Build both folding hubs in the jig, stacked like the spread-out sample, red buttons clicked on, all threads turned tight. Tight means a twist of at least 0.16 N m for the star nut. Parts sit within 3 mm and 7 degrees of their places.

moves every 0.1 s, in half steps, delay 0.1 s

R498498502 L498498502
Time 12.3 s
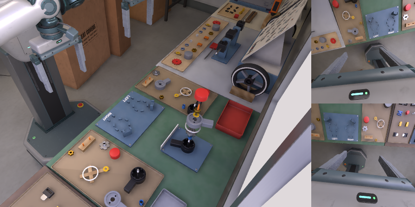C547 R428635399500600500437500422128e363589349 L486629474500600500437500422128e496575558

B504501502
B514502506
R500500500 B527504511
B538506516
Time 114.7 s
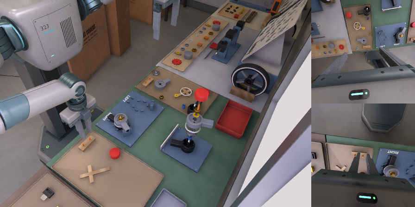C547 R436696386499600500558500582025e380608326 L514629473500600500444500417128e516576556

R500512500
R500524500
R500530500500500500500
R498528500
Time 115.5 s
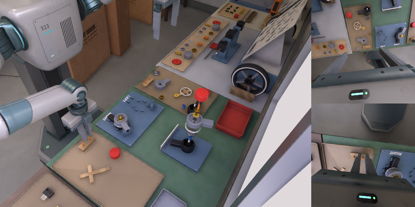C547 R436702386500600500557500582017e381612325 L514629473500600500444500417128e516576556

R498498502500500500483
hold
hold
hold
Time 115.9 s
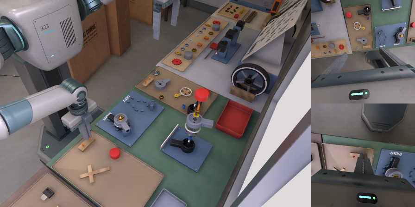C547 R436702386500600500558500582004e381612325 L514629473500600500444500417128e516576556

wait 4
R500500502
hold
hold
R500486502
R500468502
R500432502500498500500e491456503
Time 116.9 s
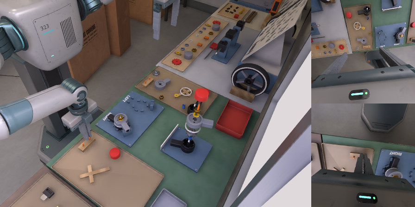C547 R436702386500600500558500582004e381612325 L514629473500600500444500417128e516576556

R503404505500494500500e493438507
R518398513500474500500
R538412527500450500500
R566442542500418500500
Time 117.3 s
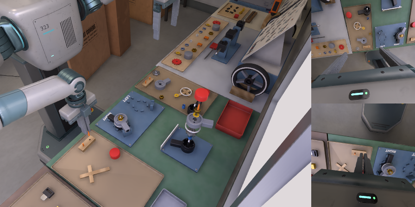C547 R437690386500600500555500584004e380604326 L514629473500600500444500417128e516576556

R590468554500392500500e605480538
R599488562500378500500
R601496562500376500500
R586498555500392498500
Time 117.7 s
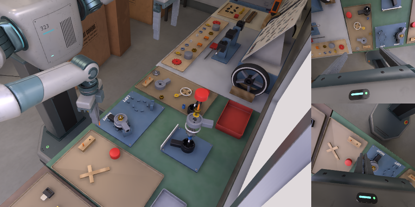C547 R449683393499600500508500600004e394600331 L514629473500600500444500417128e516576556

R570502544500412498500
R548512530500438498500
R529522519500460498500
R514528511
